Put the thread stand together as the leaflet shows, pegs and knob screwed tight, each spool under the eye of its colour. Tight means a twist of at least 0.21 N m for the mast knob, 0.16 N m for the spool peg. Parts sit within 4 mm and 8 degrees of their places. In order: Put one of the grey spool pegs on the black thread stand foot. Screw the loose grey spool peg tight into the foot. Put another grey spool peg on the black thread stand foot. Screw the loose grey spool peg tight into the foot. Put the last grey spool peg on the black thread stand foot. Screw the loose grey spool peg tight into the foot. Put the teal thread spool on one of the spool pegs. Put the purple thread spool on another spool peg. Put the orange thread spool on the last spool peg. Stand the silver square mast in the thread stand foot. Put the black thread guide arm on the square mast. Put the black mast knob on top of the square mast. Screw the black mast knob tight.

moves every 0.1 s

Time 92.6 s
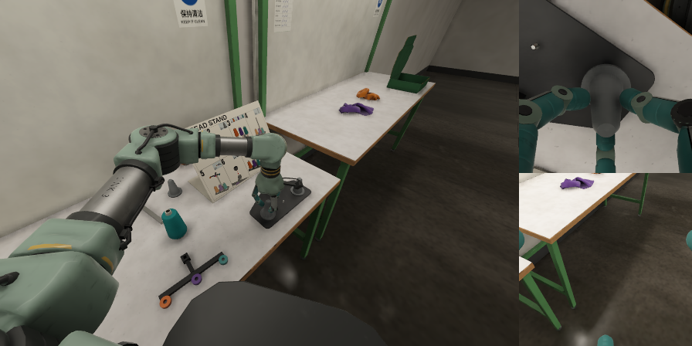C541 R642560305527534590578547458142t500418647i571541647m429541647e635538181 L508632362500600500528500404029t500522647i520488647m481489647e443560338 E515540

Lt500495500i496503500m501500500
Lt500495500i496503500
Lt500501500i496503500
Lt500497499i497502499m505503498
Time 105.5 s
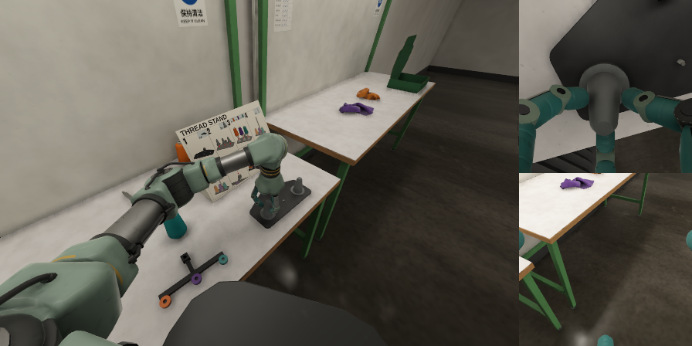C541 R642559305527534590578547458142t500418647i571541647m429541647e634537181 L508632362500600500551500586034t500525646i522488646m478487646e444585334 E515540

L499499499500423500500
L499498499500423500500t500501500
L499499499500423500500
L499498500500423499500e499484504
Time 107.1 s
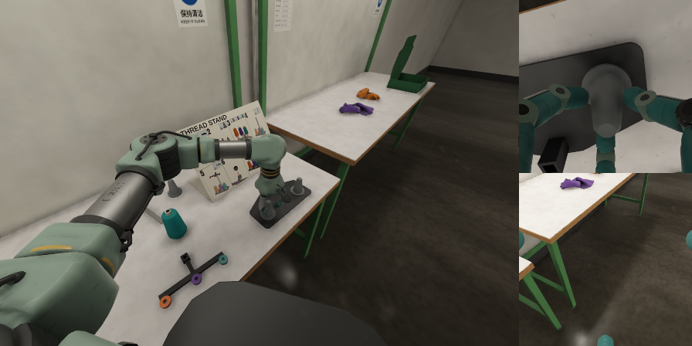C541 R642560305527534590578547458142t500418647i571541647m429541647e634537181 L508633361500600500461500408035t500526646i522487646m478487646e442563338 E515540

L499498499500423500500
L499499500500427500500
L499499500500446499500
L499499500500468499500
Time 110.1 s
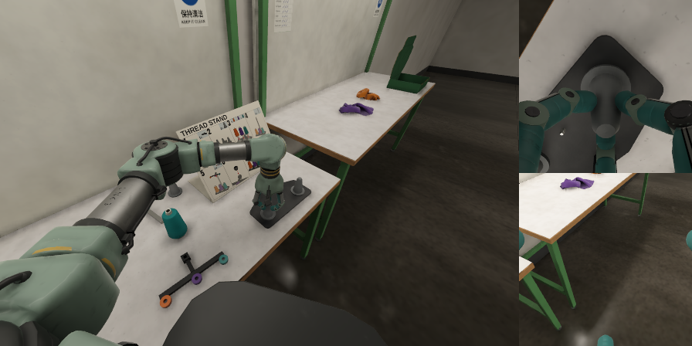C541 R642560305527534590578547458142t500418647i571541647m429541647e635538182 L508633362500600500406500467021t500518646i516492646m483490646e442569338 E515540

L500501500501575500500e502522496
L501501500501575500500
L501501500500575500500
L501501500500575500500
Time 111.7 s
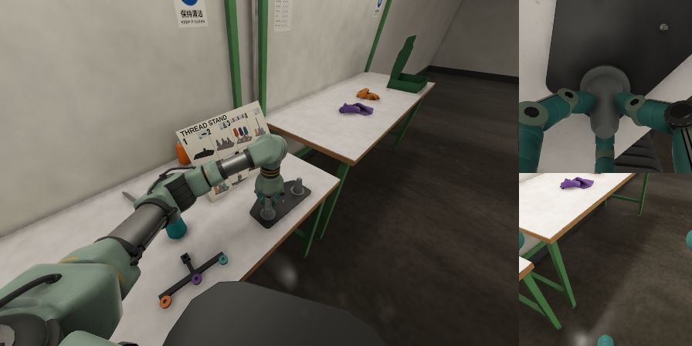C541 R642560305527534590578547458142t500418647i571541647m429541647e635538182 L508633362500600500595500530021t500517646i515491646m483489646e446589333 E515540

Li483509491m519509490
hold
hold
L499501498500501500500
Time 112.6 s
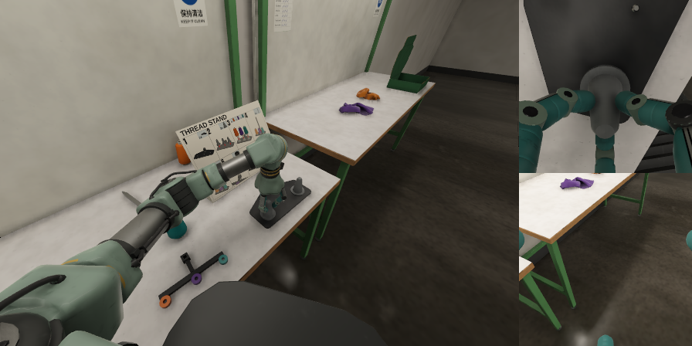C541 R642559305527534590578547458142t500418647i571541647m429541647e634537182 L508633362500600501600500503024t500519646i517490646m481489646e447591332 E515540

L499498498500492500500t500503500i502498500m497498500
L499498498500482500500t500504500i503498500m497498500
L499498499500470500500t500506500i504497500m497499500
L500498499500454500500t500504500
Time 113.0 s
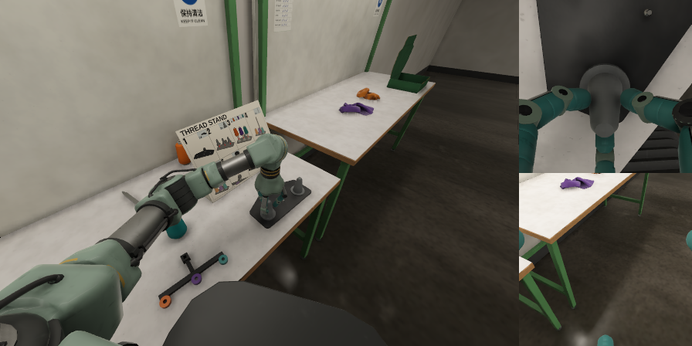C541 R642559304527534590578547458142t500418647i571541647m429541647e634537181 L508633361500600500597500523033t500524646i521488646m478487646e446590332 E515540

L499498500500440499500
L499499499500430499500
L499498499500426499500e496485505
L499499499500424500500
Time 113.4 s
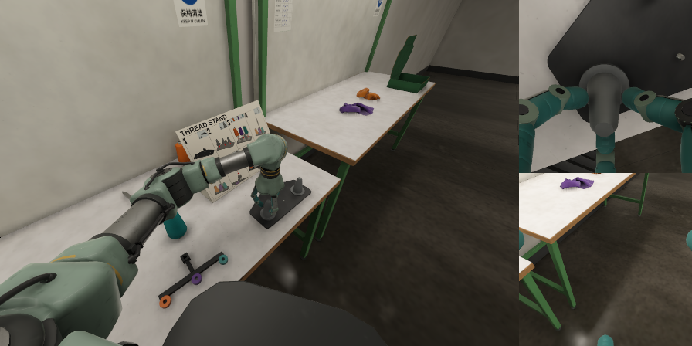C541 R642559305527534590578547458142t500418647i571541647m429541647e634537181 L508633362500600501558499581035t500525646i522487646m478487646e444585334 E515540

L499498499500423500500
L499499499499423500500
L499498499500423499500
L499499499500423499500e499486504
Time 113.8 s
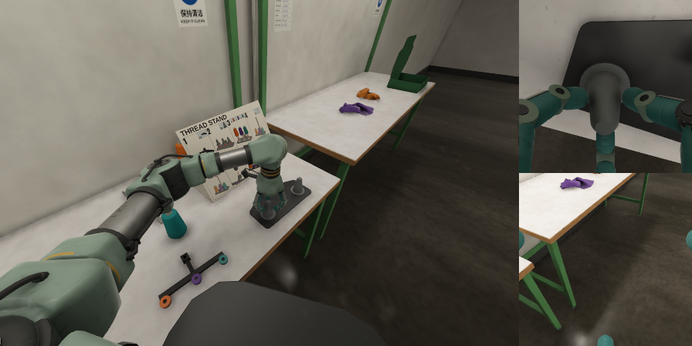C541 R642560305527534590578547458142t500418647i571541647m429541647e634537181 L508633361500600500481500598035t500525646i522487646m478487646e443580335 E515540

L499499499500423499500
L499499500500423500500
L499498500500423500500
L499498500500423500500
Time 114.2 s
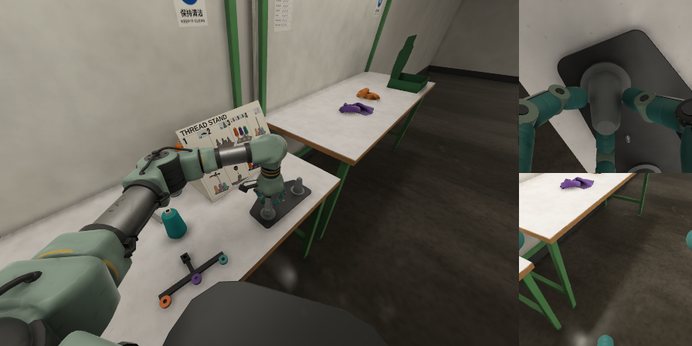C541 R642559305527534590578547458142t500418647i571541647m429541647e635537181 L508633362500600500415499553035t500525646i522487646m478487646e442575337 E515540

L499498499500423499500
L499499499500423499500
L499499499500424499500e501487502
L499499499500424499500
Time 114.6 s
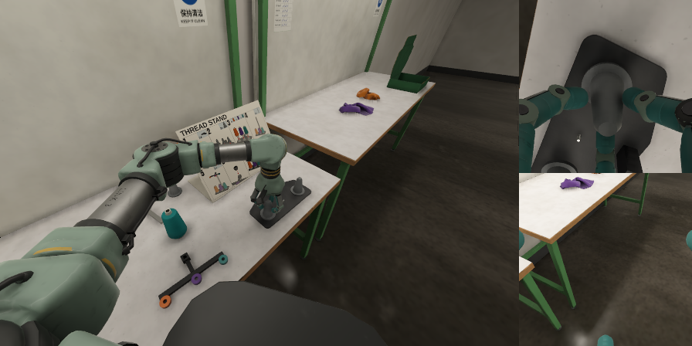C541 R642559304527534590578547458142t500418647i571541647m429541647e634537181 L508633362500600501403500475035t500525646i522487646m478487646e442569337 E515540

L499498499500423499500
L499498499500423500500
L498498499499423500500
L499499499499423500500
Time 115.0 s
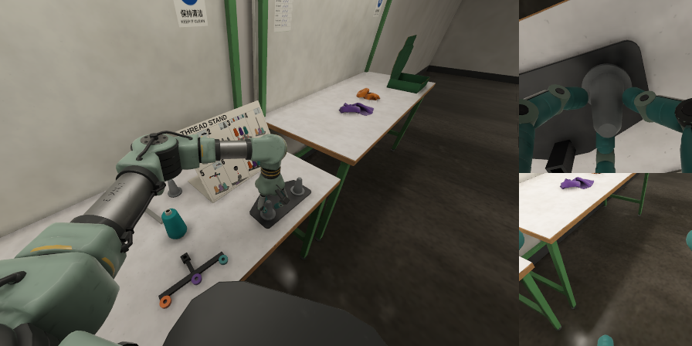C541 R642560304527534590578547458142t500418647i571541647m429541647e635537181 L508633361500600500452500412035t500525646i522487646m478487646e442564338 E515540

L499499500500423499500
L499499499500423499500
L498499499500427500500
L498498499500446500500
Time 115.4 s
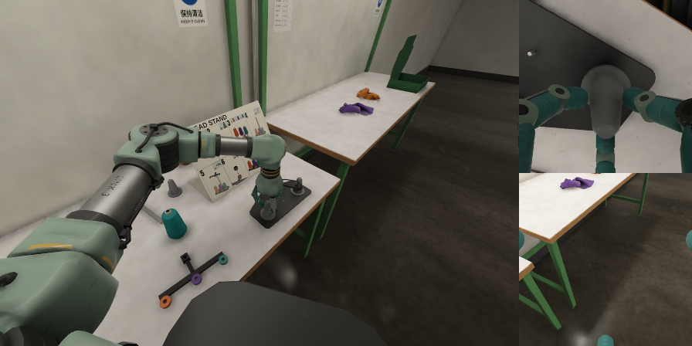C541 R642560304527534590578547458142t500418647i571541647m429541647e635537181 L508633361500600500530500405035t500525646i522487646m478487646e443559338 E515540

L498498499500468500500
L499498500
hold
hold
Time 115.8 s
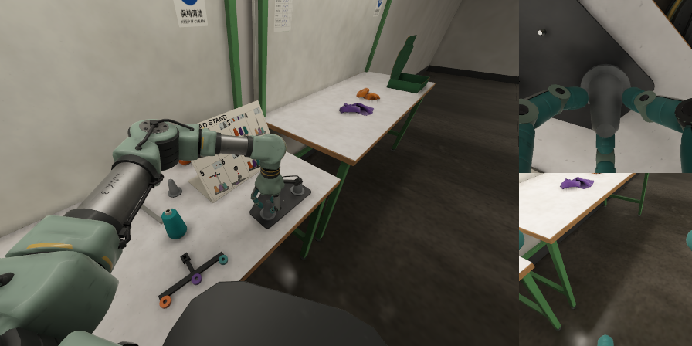C541 R642560305527534590578547458142t500418647i571541647m429541647e634537181 L508633362500600500547500412035t500525646i522487646m478487646e443557339 E515540

hold
L499499499t500497500i498502500m503502500
Lt500496500i497502500
Lt500496500m503502500
Lt500496500i497502500m503502500
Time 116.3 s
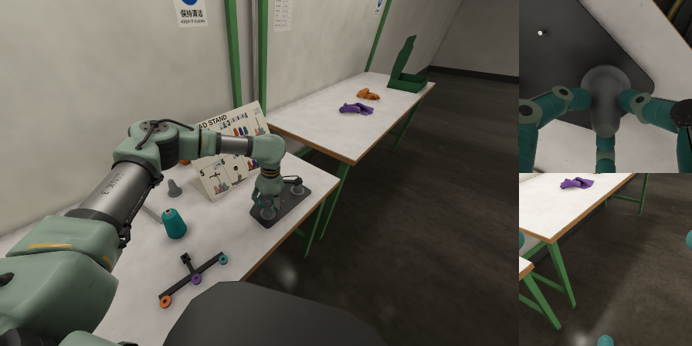C541 R642560304527534590578547458142t500418647i571541647m429541647e635537181 L508633362500600500547500412028t500521646i520489646m480489646e444557339 E515540

Lt500496500i497502500m503502500
Lt500496500i497502500m499500500
Lt500501500i497502500
Lt500499500i500499500m501500500
Lt500494497i494503497m508504497
Lt500490496i490506495m512507495
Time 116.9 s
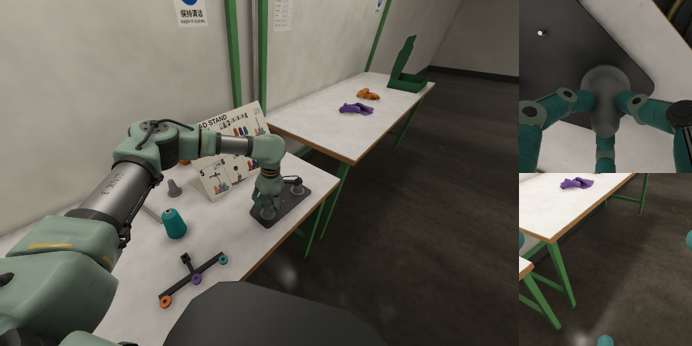C541 R642560305527534590578547458142t500418647i571541647m429541647e634537181 L508633361500600500547500412023t500519646i517490646m482489646e444557339 E515540

L499499499500504500500t500490495i489507494m513508494
L499499499500523500500t500489496i488507494m513508494
L499500499500546500500
L499500500500565500500t500489495m514508493
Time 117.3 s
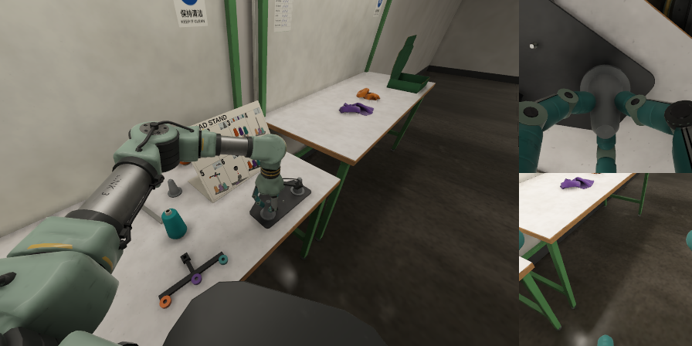C541 R642560304527534590578547458142t500418647i571541647m429541647e634537181 L508633361500600500523500403022t500518646i515490645m482490646e443558339 E515540

L498501500500574500500i489508494e499523499
L498501500500577500500t500488494i487510493m517508492
L499501500501578500500t500486493i486510491m519509490
L499502500501579500500t500485493i485510491
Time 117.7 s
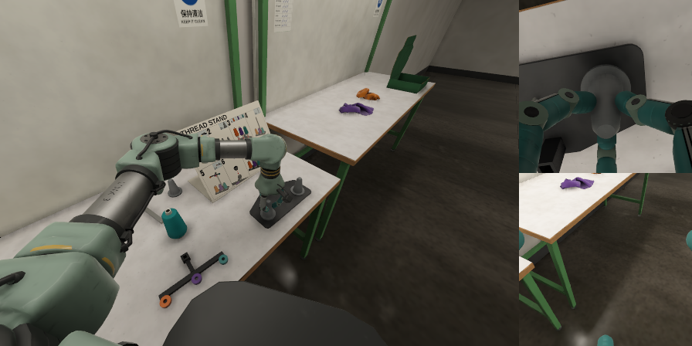C541 R642559305527534590578547458142t500418647i571541647m429541647e635537182 L508633362500600500445500416021t500518646i515491645m482491646e442564338 E515540

L499501500500579500500i485510491
L499501501500579500500
L500501501500579500500
L500501501500579500500
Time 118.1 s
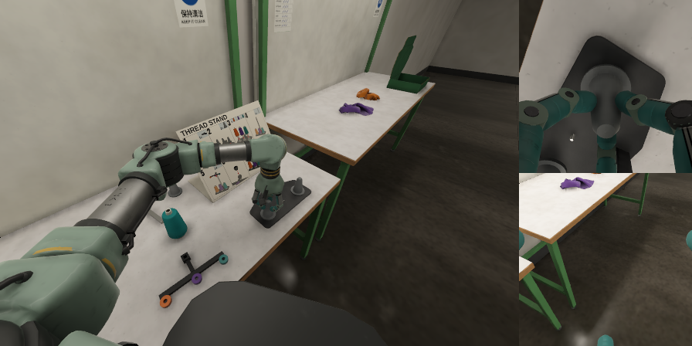C541 R642559305527534590578547458142t500418647i571541647m429541647e635538182 L508633362500600500401500485021t500518646i516492645m482491646e442569338 E515540

L500501500500579500500
L500501500500579500500e503522496
L501501500500579499500
L501501500500579499500
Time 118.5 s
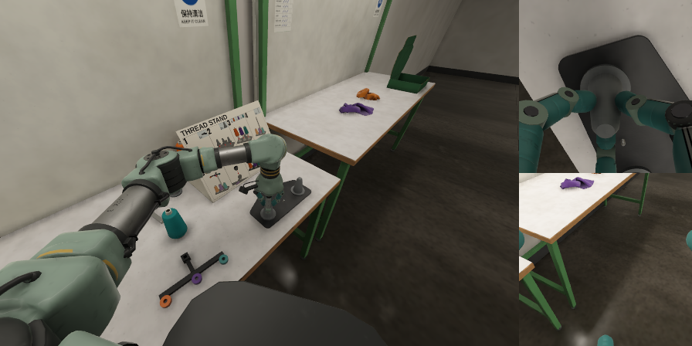C541 R642559305527534590578547458142t500418647i571541647m429541647e635538182 L508633362500600500423500563021t500518646i516492645m483491646e442575337 E515540

L501501500500579499500
L501501499501579500500
L501501499501575500500
L501501499500555500500
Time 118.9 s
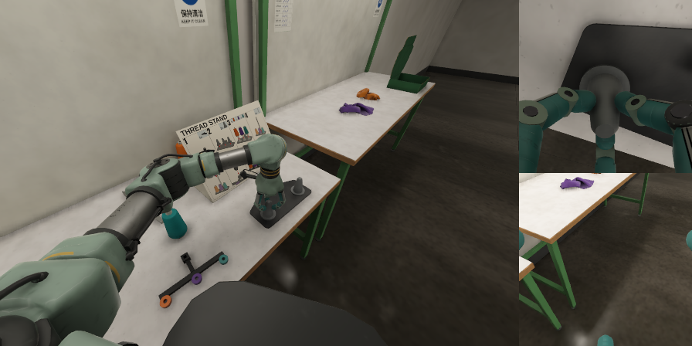C541 R642559305527534590578547458142t500418647i571541647m429541647e635538182 L508633362500600501493499600021t500518646i516491645m483490646e443580336 E515540

L501501499500533500500
hold
hold
hold
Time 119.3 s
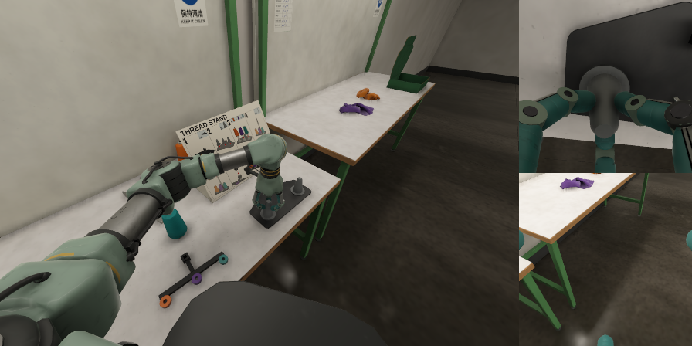C541 R642559305527534590578547458142t500418647i571541647m429541647e635537182 L508633362500600501513499599021t500517646i516491645m483490646e443581335 E515540

hold
L501501498500501499500
L501501498500507499500
L501502498499515499500
L501502498499521500500
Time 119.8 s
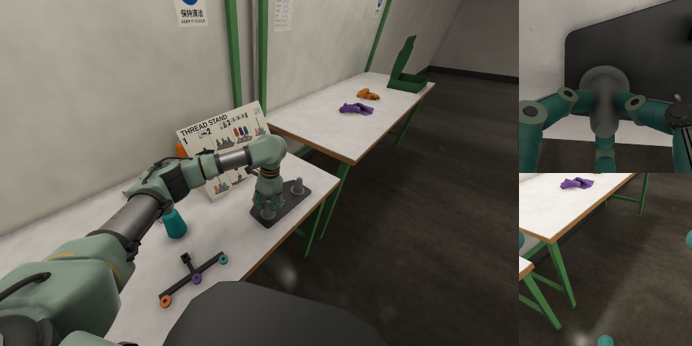C541 R642559305527534590578547458142t500418647i571541647m429541647e635537182 L508633362500600501519499598021t500517646i516491645m483490646e443582335 E515540

L501501498500525500500
L501501498500526500500
L500502498500526500500
L500502498500526500500
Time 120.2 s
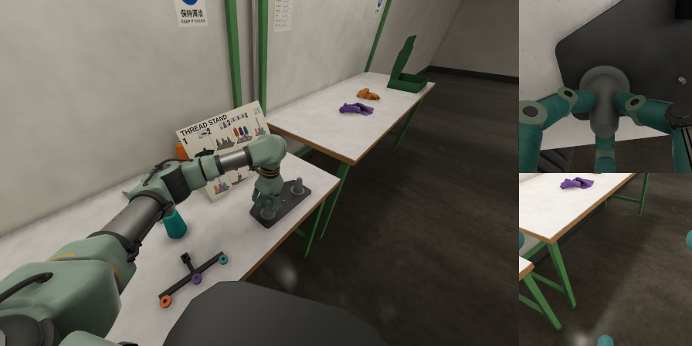C541 R642559305527534590578547458142t500418647i571541647m429541647e635537182 L508633362500600501544499590021t500517646i516491645m483490646e444583335 E515540

L500502498500526500500i484511491m516511491
L500502498500526500500
L500502498499526500500
L501501498499526500500
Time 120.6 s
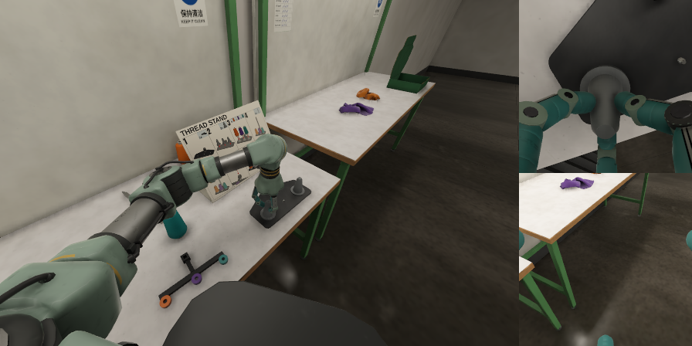C541 R642559305527534590578547458142t500418647i571541647m429541647e635537182 L508633362500600501567499575021t500517646i515490645m482491646e444584334 E515540

L501501498499527500500i486513491m519508491
L501502497500527500500
L501502497500526500500
L501502497500521500500
